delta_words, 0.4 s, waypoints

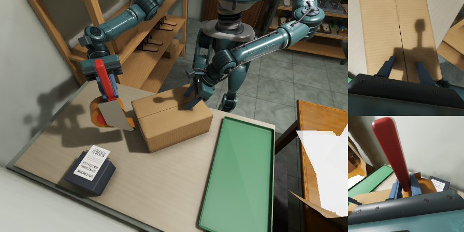R -196 382 356, 33 34 -88, -93 -4 -37, 22. L 50 531 462, -51 86 -2, -3 0 100, 59. Base. Camera 682, -1 81 59, 100 1 0

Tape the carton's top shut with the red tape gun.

R right 17 down 26 away 9 tipaway 0 close 22 L down 9 tipright 1 B500500500
